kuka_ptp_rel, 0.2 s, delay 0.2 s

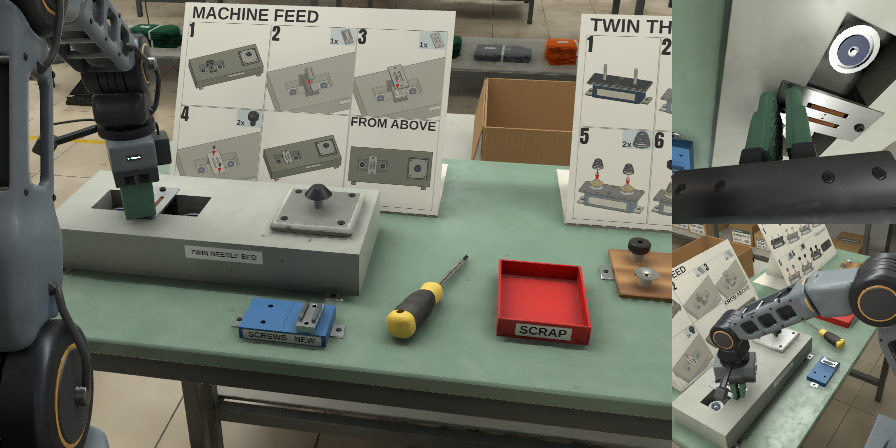R joints -10 21 103 0 56 -109, 500 73 75, 0 0 -100, 88 48 0, 8. Torso joints 458. Base. Camera -324 -314 516, 87 13 -48, 15 -99 -1

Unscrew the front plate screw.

GRIP(22.7)
